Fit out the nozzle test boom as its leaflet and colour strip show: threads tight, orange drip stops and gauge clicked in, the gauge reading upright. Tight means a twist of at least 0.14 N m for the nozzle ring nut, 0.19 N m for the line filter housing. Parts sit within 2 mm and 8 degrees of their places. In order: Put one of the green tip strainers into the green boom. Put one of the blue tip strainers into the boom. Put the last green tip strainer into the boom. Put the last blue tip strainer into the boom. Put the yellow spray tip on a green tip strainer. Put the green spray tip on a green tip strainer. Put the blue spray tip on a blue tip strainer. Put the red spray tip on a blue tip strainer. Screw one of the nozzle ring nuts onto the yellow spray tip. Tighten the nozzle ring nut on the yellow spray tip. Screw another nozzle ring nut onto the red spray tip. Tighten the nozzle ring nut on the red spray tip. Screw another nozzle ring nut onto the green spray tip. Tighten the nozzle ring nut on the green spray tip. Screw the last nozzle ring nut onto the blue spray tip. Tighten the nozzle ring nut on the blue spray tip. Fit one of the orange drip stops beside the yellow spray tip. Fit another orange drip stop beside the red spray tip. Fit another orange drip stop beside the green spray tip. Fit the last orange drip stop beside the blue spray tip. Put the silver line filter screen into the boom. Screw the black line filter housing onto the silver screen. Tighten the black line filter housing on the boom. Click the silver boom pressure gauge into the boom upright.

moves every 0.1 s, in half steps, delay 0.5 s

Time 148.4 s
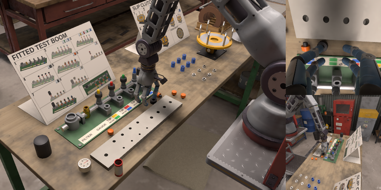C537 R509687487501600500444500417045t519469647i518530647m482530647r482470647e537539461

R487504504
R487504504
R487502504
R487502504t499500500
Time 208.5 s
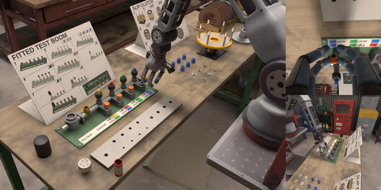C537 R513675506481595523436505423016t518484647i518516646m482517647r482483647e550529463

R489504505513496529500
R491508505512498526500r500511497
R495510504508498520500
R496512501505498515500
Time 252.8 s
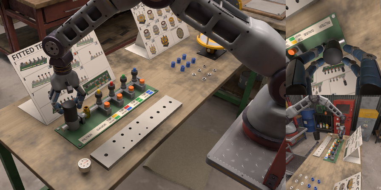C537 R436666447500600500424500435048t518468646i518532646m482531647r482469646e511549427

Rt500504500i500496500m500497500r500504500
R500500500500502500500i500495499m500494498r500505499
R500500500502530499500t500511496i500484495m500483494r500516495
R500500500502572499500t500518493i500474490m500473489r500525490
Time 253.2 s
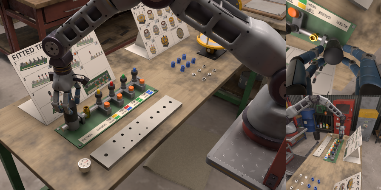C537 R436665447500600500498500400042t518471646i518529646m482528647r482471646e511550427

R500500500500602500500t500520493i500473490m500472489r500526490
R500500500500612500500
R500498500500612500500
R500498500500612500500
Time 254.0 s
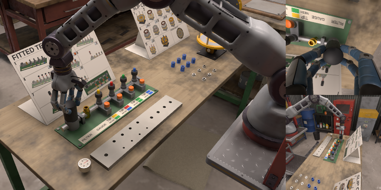C537 R436666447500600500439500421033t518475646i518524645m482522645r482477645e511550427

R499500498500612500500
R499500498500612500500
R497498499500612500500
R497498499500612500500
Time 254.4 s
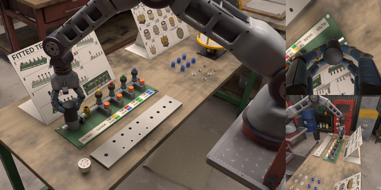C537 R436666447500600500400500492032t518475646i518524645m482522645r482477645e511550427

R497500499500614500500
R497500499500614500500
R497498499500612500500
R497498499502612499500
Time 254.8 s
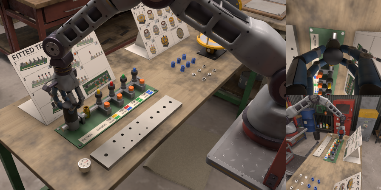C537 R436666447500600500427500569032t518475646i518523645m482522645r482476645e511550427

R496498499502604499500
R496498499500592500500t500518493i500476491m500475490
R496498501500578500500
R496498501500570500500t500517494i500477491m500475490r500523491
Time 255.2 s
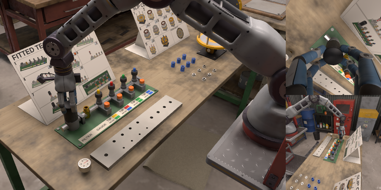C537 R436666447500600500513500599032t518475646i518524645m482522646r482477645e511549427

R498498501500552500500
R498498501500526500500
Rt500515494i501478492r501522491
Rm501475491r501521492
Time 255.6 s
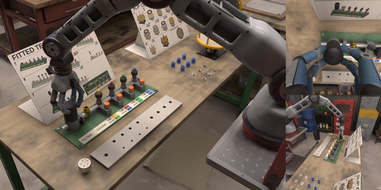C537 R436666447500600500569500573032t519476646i518524645m482523646r482477645e511550427

Ri501479493m501475491r501521492
Rt500508498i500489497m500487496r500511497
Rt500500501i500499500m500499500r500501500
Rt500499500i500501500m500501500r500499500
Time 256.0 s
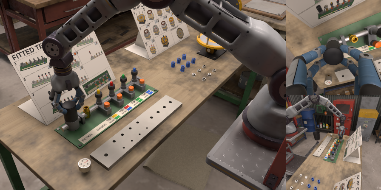C537 R436666447500600500585500552031t519476646i518523645m482524646r482478645e511550427

hold
R498500501t500500499i500500499r500500499
Rt500499500m500500499r500500499
Rt500496500i500503500m500503500r500497500
Ri500503500r500496500
Rt500498500i500503500m500503500
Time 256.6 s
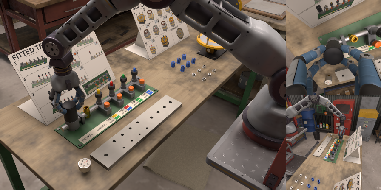C537 R436666447500600500586500551036t519474646i518526646m482526646r482475646e511550427

hold
R500490500t500499501m500502500r500498501
R500470500t500498501i500501501r500498501
R504452492500486500500i500501501
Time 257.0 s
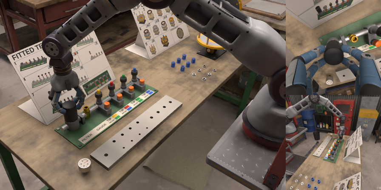C537 R436666447500600500587500550041t519471646i518528646m482529646r482473646e511550427

R510442478500458500500i500501501
R514450464500428500500
R519470452498406501500
R521492447498394501500t500503500i500497500m500497500r500503500
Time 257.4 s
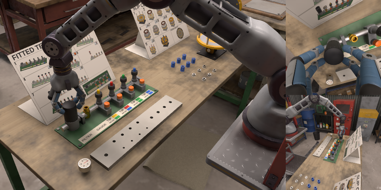C537 R436664447500600500587500550044t519470646i518530646m482530646r482470646e512548426

R523502445500392500500t500506499i500492499m500493499r500508499
R523512445500392500500t500501500i500499500m500499500r500501500
R521520447500392500500t500503499i500496499m500496499r500504499
R522528449500394500500t500499501i500502501m500501501r500498501
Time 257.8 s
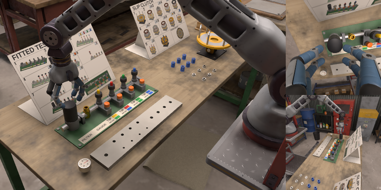C537 R438654441500600500562500579046t519469647i518531647m482531646r482469647e516540422

R522532449499396498500i500501500
R522534449497396499500
R521534447498396501500
R523532447498396501500
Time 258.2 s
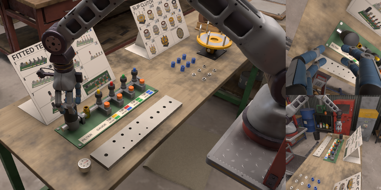C537 R443655429499600500486500599039t519472646i518527646m482527646r482473646e518536416

R521534447500396500500
R520534450500396500500
R522534449500396500500
R521532452498398501500
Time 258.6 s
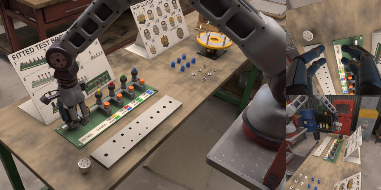C537 R448662418500600500420500560040t519472647i518528646m482528647r482472647e517536410

R519532454498406501500
R517530461500422500500
R512528471500440500500
R507520483499462498500
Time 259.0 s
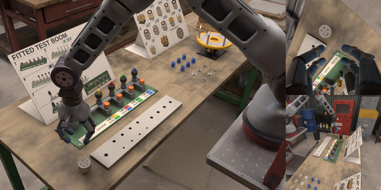C537 R452669407500600501401500487040t519472647i518528646m482528647r482472647e516537404

R504510492
hold
hold
hold
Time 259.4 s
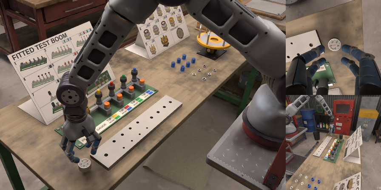C537 R456677397499600500432500427040t519472647i518528646m482528647r482472647e514539399

hold
R498510501
R497520499
R499532498
R500534500t500503500i500499501m500498500r500503500
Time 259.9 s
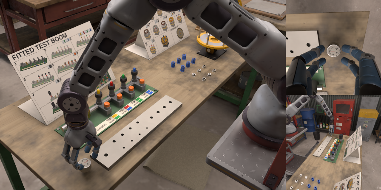C537 R457678396500600500437500422040t519472647i518528646m482528647r482472647e514540398

R501526502t500506500i500495501m500494500r500506500
R500514500t500509500i500492500m500491500r500509500
Rt500511500i500489500m500489500r500511500
R500502500t500506500i500494500m500494500r500506500
Rt500502499i500498499m500498499r500502499
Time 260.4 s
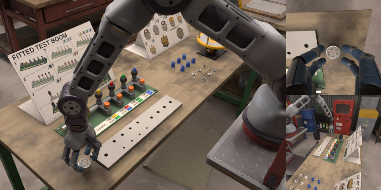C537 R456683396500600500437500422040t519472647i518528646m482528647r482472647e511544398

Rt499513494i500481492m500480492r500519492
Rt499525487i500465481m500465481r500534481
Rt499533481i500456472m500455471r500544471
R501496502r500543472
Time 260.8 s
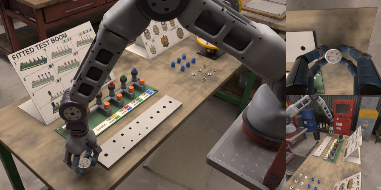C537 R456686396500600500437500422024t519481648i518521647m482520647r482480648e510546398

R499482509500510500500r500542473
R496468522500524500500
R492456549500548500500t499530483
R489448573500572500500
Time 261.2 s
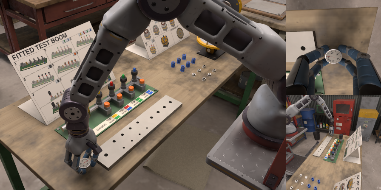C537 R456686396500600500437500422019t519483646i518518646m482518646r482483646e510546398

R488444588500588500500
R489444593500594500500
R488444596502596499500
R486442595502598499500
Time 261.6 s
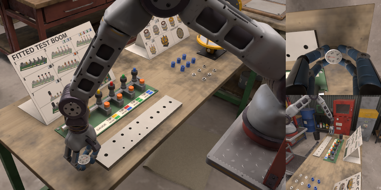C537 R456681400500600500427500431018t519484645i518518646m482518646r482484646e513542402

R487444594500598500500
R488448596500598500500
R485462601502602499500
R484482603502604499500
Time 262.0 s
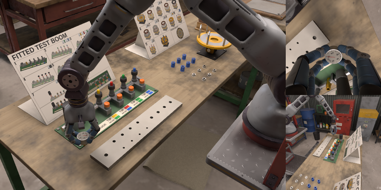C537 R454669419500600500400500490018t520484645i518518646m482517646r482484646e517536413

R488510596500598500500
R490532581500584500500
R492546555502558499500
R497544530502532499500
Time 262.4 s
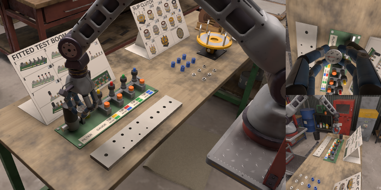C537 R451657439500600500420500560018t520484645i518518645m482517646r482484646e521534424

R499526511
R499508504500504500500
hold
hold
